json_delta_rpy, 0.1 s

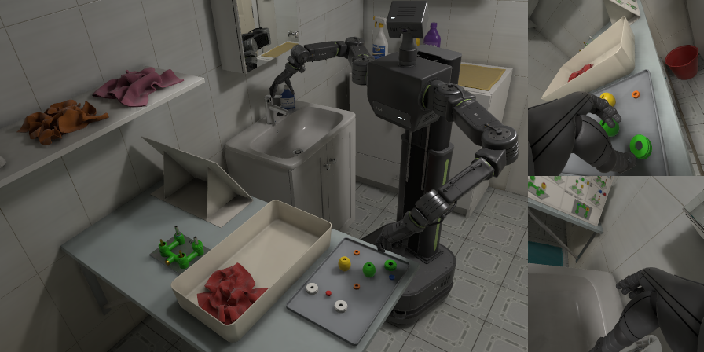R 274 -536 207, 0 0 -100, 90 -43 0, 81, tips 13 -10 103, 18 89 104, 3 90 105, -11 90 102, -24 88 86. L 548 419 81, 0 0 -100, -74 67 0, 45, tips 13 -10 105, 20 -68 105, 6 -68 105, -9 -34 55, -18 -32 50. Base. Camera 1315 1083 1038, -40 -73 -55, -83 54 -11

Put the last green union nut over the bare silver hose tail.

{"left": {"position": {"x": 0.5, "y": -0.7, "z": -7.3}, "rotation": {"roll": 0.1, "pitch": -0.2, "yaw": 0.3}, "grip": 0.56}}
